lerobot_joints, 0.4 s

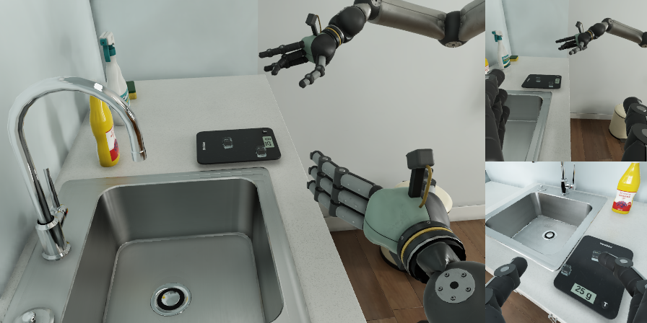R joints 1 52 11 107 -50 -3 145, 617 -347 210, 77 49 -40, 54 -84 1, 80, tips 0 -54 145, 23 103 129, 0 44 146, -23 103 129. L joints 68 55 -77 75 -28 66 139, 613 173 273, 1 -100 -7, -100 -1 -4, 126, tips 0 76 145, 23 -74 147, 0 -74 147, -23 -74 147. Torso joints 862. Camera 830 620 596, -8 -83 -54, -99 10 -1
{"right_j1.pos": 0.8, "right_j2.pos": 51.9, "right_j3.pos": 11.0, "right_j4.pos": 107.0, "right_j5.pos": -49.8, "right_j6.pos": -3.3, "right_j7.pos": 144.9, "right_grip.pos": 64, "right_thumb_x.pos": 0.0, "right_thumb_y.pos": -54.0, "right_thumb_z.pos": 145.3, "right_index_x.pos": 23.0, "right_index_y.pos": 103.0, "right_index_z.pos": 128.8, "right_middle_x.pos": 0.0, "right_middle_y.pos": 43.8, "right_middle_z.pos": 146.4, "right_ring_x.pos": -23.0, "right_ring_y.pos": 103.0, "right_ring_z.pos": 128.8, "left_j1.pos": 67.5, "left_j2.pos": 54.6, "left_j3.pos": -77.4, "left_j4.pos": 75.4, "left_j5.pos": -28.0, "left_j6.pos": 65.9, "left_j7.pos": 139.2, "left_grip.pos": 100, "left_thumb_x.pos": 0.0, "left_thumb_y.pos": 75.8, "left_thumb_z.pos": 144.9, "left_index_x.pos": 23.0, "left_index_y.pos": -74.1, "left_index_z.pos": 146.5, "left_middle_x.pos": 0.0, "left_middle_y.pos": -74.1, "left_middle_z.pos": 146.5, "left_ring_x.pos": -23.0, "left_ring_y.pos": -74.1, "left_ring_z.pos": 146.5, "t1.pos": 861.6}

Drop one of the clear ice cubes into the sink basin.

{"right_j1.pos": 18.8, "right_j2.pos": 45.9, "right_j3.pos": -7.1, "right_j4.pos": 96.3, "right_j5.pos": -49.4, "right_j6.pos": -24.8, "right_j7.pos": 148.4, "right_grip.pos": 47, "right_thumb_x.pos": 0.0, "right_thumb_y.pos": -40.3, "right_thumb_z.pos": 145.3, "right_index_x.pos": 23.0, "right_index_y.pos": 103.1, "right_index_z.pos": 129.0, "right_middle_x.pos": 0.0, "right_middle_y.pos": 35.5, "right_middle_z.pos": 146.4, "right_ring_x.pos": -23.0, "right_ring_y.pos": 103.1, "right_ring_z.pos": 129.0, "left_j1.pos": 67.5, "left_j2.pos": 54.7, "left_j3.pos": -77.4, "left_j4.pos": 75.5, "left_j5.pos": -28.0, "left_j6.pos": 65.9, "left_j7.pos": 139.2, "left_grip.pos": 100, "left_thumb_x.pos": 0.0, "left_thumb_y.pos": 75.8, "left_thumb_z.pos": 144.9, "left_index_x.pos": 23.0, "left_index_y.pos": -74.1, "left_index_z.pos": 146.5, "left_middle_x.pos": 0.0, "left_middle_y.pos": -74.1, "left_middle_z.pos": 146.5, "left_ring_x.pos": -23.0, "left_ring_y.pos": -74.1, "left_ring_z.pos": 146.5, "t1.pos": 861.6}
